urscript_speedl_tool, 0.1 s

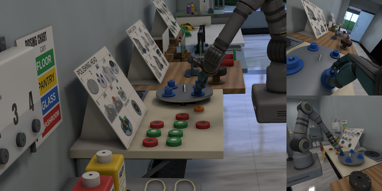R 189 515 1872, -43 89 18, 36 -1 93, 25, tips 12 20 104, 18 57 105, 3 58 105. Base. Camera 581, -2 27 96, 100 6 0

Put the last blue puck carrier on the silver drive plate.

speedl(in_tool([0.000, 0.000, 0.000, 0.00, 0.00, 0.00]), a=5)
rq_move(223)
set_thumb([0.000, 0.000, 0.000])
set_index([0.000, 0.000, 0.000])
set_middle([0.000, 0.000, 0.000])
set_base([0.000, 0.000, 0.00])
